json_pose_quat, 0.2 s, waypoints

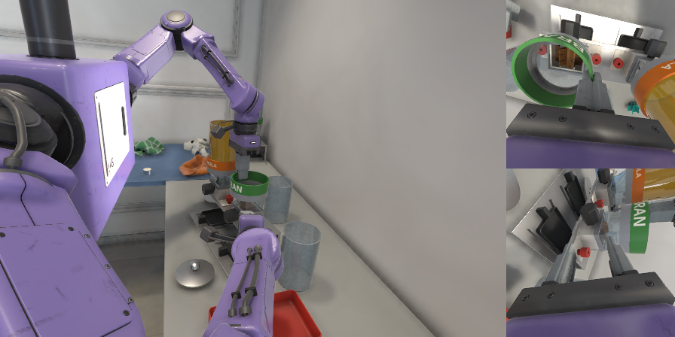R 392 24 168, 11 94 -34, 4 33 94, 50. L 408 182 239, 0 0 -100, -28 96 0, 4. Base. Camera 253 -525 538, 24 90 -36, 97 -23 8
{"right": {"position": [0.392, 0.024, 0.168], "rotation": [0.033, 0.050, 0.816, 0.575], "gripper": 0.050}, "left": {"position": [0.408, 0.182, 0.239], "rotation": [0.000, -0.141, 0.990, -0.001], "gripper": 0.004}, "base": [0.000, 0.000, 0.000]}

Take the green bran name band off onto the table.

{"right": {"position": [0.384, 0.030, 0.163], "rotation": [0.050, 0.064, 0.785, 0.614]}, "left": {"position": [0.408, 0.183, 0.239], "gripper": 0.000}}
